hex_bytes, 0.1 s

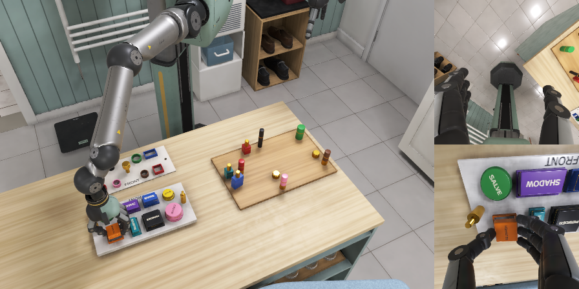R -311 1064 604, 8 100 -5, 91 -5 40, 35, tips 0 -27 144, 23 25 146, 0 25 146, -23 25 146. L 364 807 1326, 0 100 0, -37 0 -93, 126, tips 0 76 145, 23 -74 147, 0 -74 147, -23 -74 147. Base. Camera 1122, 0 75 66, 100 0 0

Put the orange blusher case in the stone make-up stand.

7FB801817800800800D62800800800800800800800800800800800800800800800800800800000800800800800800800800800800800800800800800800
